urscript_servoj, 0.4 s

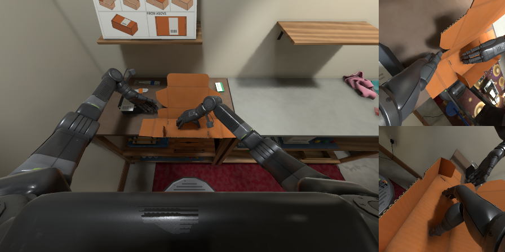R joints 37 14 -46 76 66 -70 -58, 442 4 775, 2 4 -100, -3 100 4, 96, tips 15 -13 122, 21 105 125, 4 106 125, -12 107 121, -28 104 102. L joints 55 27 -39 42 81 -101 9, 477 229 865, -79 -43 -44, -60 35 72, 29, tips 55 -104 75, 27 -143 97, 5 -153 102, -17 -142 101, -40 -123 85. Torso joints 334. Base. Head 0 58. Camera 64 1 1411, 52 0 -86, 0 -100 0
servoj([0.6403, 0.2399, -0.8047, 1.3232, 1.1453, -1.2263, -1.0125]) # right
rq_move(0) # right
set_thumb([0.015, -0.013, 0.122]) # right
set_index([0.021, 0.105, 0.125]) # right
set_middle([0.004, 0.106, 0.125]) # right
set_ring([-0.012, 0.107, 0.121]) # right
set_little([-0.028, 0.104, 0.102]) # right
servoj([0.9640, 0.4705, -0.6841, 0.7363, 1.4183, -1.7594, 0.1588]) # left
rq_move(177) # left
set_thumb([0.055, -0.104, 0.075]) # left
set_index([0.027, -0.143, 0.097]) # left
set_middle([0.005, -0.153, 0.102]) # left
set_ring([-0.017, -0.142, 0.101]) # left
set_little([-0.040, -0.123, 0.085]) # left
set_torso([0.334])
set_base([0.000, 0.000, 0.0000])
set_head([0.0005, 1.0133])

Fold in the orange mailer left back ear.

servoj([0.6380, 0.2310, -0.8242, 1.2802, 1.1260, -1.2277, -1.0253]) # right
rq_move(19) # right
set_thumb([0.012, -0.007, 0.123]) # right
set_index([0.022, 0.106, 0.124]) # right
set_middle([0.005, 0.093, 0.127]) # right
set_little([-0.028, 0.105, 0.102]) # right
servoj([0.9512, 0.4443, -0.6845, 0.7671, 1.4116, -1.7420, 0.2016]) # left
set_thumb([0.056, -0.103, 0.075]) # left
set_index([0.027, -0.144, 0.097]) # left
set_ring([-0.018, -0.145, 0.097]) # left
set_base([0.000, 0.000, 0.0003])
